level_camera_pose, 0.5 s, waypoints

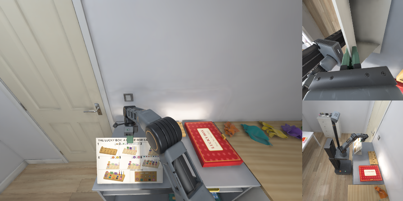R -131 555 404, 1 87 -49, -1 49 87, 3. Base. Camera 807, 0 53 85, 100 0 0
R467639351501587451499549587003 B500500500

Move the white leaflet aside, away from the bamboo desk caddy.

R466640351500587451499549587022
